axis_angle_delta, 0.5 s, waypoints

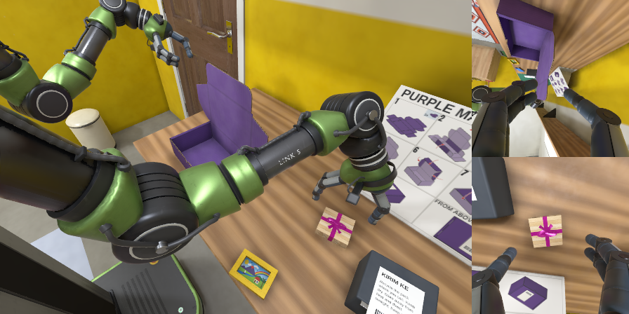R 603 -385 926, -1 3 -100, -29 96 3, 107, tips 0 -62 146, 12 62 147, -12 61 147. L 558 223 1102, 17 -81 -56, 98 21 0, 40, tips 0 29 146, 12 -28 147, -12 -28 147. Base. Camera 247 -448 1371, 42 56 -71, 78 -63 -3

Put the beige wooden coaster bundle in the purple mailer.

right position: -0.2 -0.8 -8.6; rotation: -0.92 -0.10 0.37 1.9; gripper: 10.7; thumb: 0.0 0.0 0.0; index: 0.0 0.0 0.0; middle: 0.0 0.0 0.0
left position: -0.1 -0.2 0.0; gripper: 4.0; thumb: 0.0 0.0 0.0; index: 0.0 0.0 0.0; middle: 0.0 0.0 0.0
base: 0.0 0.0 0.0
